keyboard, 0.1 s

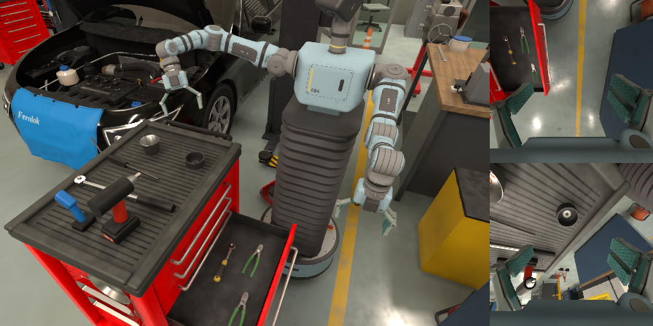R -226 554 957, 23 89 -40, 97 -17 18, 120. L 341 657 515, 0 100 0, 92 0 -39, 120. Camera 1707, 1 64 76, 100 -1 0

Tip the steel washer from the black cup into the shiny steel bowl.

R> d3 f20 s7 k4 q4
